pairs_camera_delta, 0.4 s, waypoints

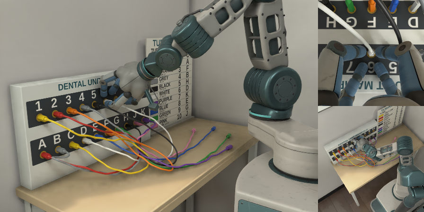R -145 -28 963, -67 41 62, -73 -50 -47, 29, tips 0 -26 157, 24 0 157, 0 22 156, -23 0 156. Camera 1212, -1 -97 -23

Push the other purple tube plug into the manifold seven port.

position x=+50 y=-17 z=-15 rotation rx=+0.0 ry=+0.0 rz=+0.2 grip=+5 thumb thumb_x=+0 thumb_y=-1 thumb_z=+1 index index_x=+2 index_y=+0 index_z=+0 middle middle_x=+0 middle_y=+4 middle_z=+1 ring ring_x=-3 ring_y=+0 ring_z=+1
